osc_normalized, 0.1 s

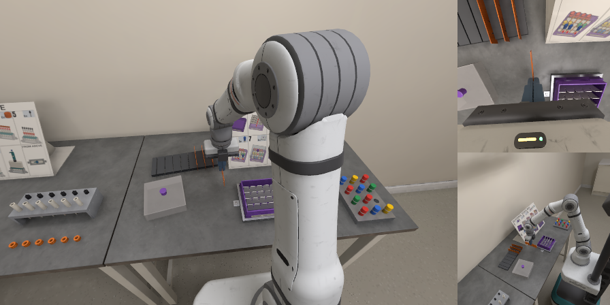R 501 103 902, 3 0 -100, 4 -100 0, 0. Base. Camera 6 140 1439, 73 -9 -68, -12 -99 0

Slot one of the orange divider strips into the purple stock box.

[-0.106, -0.104, -0.004, 0.011, -0.002, -0.021, 0.99, 0.000, 0.000, 0.000]
